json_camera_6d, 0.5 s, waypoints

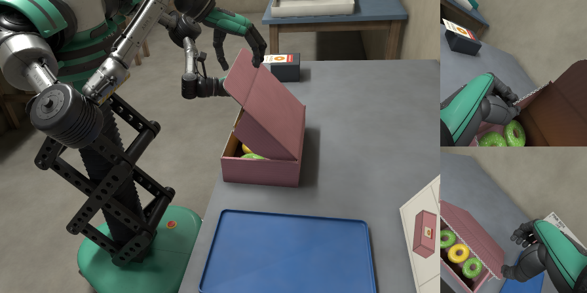R 45 -192 845, 17 81 57, 98 -18 -5, 52, tips 15 13 125, 21 81 125, 4 80 125, -12 81 122, -27 82 110. L 127 -173 1133, 84 40 -37, -54 51 -67, 0, tips 15 -40 124, 21 -53 126, 4 -53 124, -11 -45 120, -27 -49 110. Base. Camera 1442, -10 -82 -56
{"right": {"position": [0.045, -0.192, 0.845], "rotation": [-0.059, -0.566, 0.822, 0.983, -0.176, -0.050], "gripper": 0.052, "thumb": [0.015, 0.013, 0.125], "index": [0.021, 0.081, 0.125], "middle": [0.004, 0.080, 0.125], "ring": [-0.012, 0.081, 0.122], "little": [-0.027, 0.082, 0.110]}, "left": {"position": [0.127, -0.173, 1.133], "rotation": [0.074, -0.760, -0.646, -0.542, 0.513, -0.666], "gripper": 0.000, "thumb": [0.015, -0.040, 0.124], "index": [0.021, -0.053, 0.126], "middle": [0.004, -0.053, 0.124], "ring": [-0.011, -0.045, 0.120], "little": [-0.027, -0.049, 0.110]}, "base": [0.000, 0.000, 0.000]}

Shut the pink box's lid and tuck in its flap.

{"right": {"position": [0.096, -0.254, 0.947], "rotation": [0.210, -0.572, 0.793, 0.972, 0.035, -0.232], "gripper": 0.052, "thumb": [0.015, 0.013, 0.125], "index": [0.021, 0.081, 0.126], "middle": [0.004, 0.080, 0.125], "ring": [-0.013, 0.081, 0.122], "little": [-0.027, 0.083, 0.110]}, "left": {"position": [0.128, -0.171, 1.132], "rotation": [0.079, -0.757, -0.648, -0.552, 0.508, -0.661], "gripper": 0.000, "thumb": [0.021, -0.073, 0.107], "index": [0.018, -0.023, 0.110], "middle": [0.005, -0.045, 0.120], "ring": [-0.011, -0.045, 0.120], "little": [-0.027, -0.050, 0.110]}, "base": [0.000, 0.000, 0.000]}
